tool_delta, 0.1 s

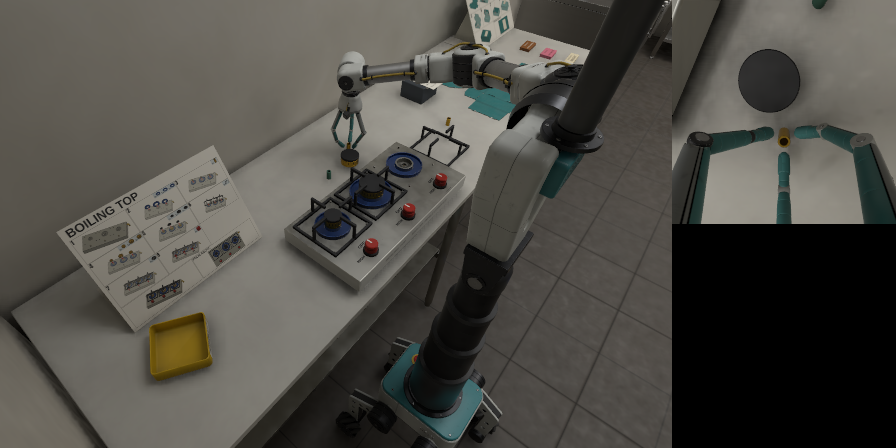R 56 914 1243, 0 100 0, -76 0 65, 30, tips 0 -21 199, 19 11 199, -19 11 199. Base. Camera 946, 1 73 68, 100 -1 0

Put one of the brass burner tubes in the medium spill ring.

R500500504500500500499t500500500i500500500m500500500 B500500500
